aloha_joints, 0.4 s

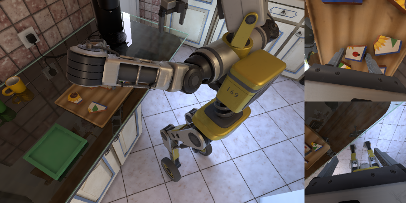R joints 117 10 -83 94 -63 98 -92, 340 31 1128, 0 0 -100, 0 -100 0, 110. L joints -29 119 9 113 -74 61 -42, 370 378 925, 0 0 -100, 94 34 0, 66. Torso joints 399. Base. Camera -190 540 1551, 45 -36 -82, -59 -81 3
[-0.502, 2.069, 0.159, 1.976, -1.289, 1.058, -0.728, 0.60, 2.034, 0.167, -1.456, 1.649, -1.096, 1.712, -1.598, 1.00, 0.399, 0.000, 0.000, 0.000]

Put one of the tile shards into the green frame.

[-0.502, 2.069, 0.159, 1.976, -1.289, 1.058, -0.728, 0.42, 2.034, 0.167, -1.456, 1.649, -1.096, 1.712, -1.598, 1.00, 0.399, 0.000, 0.000, 0.000]
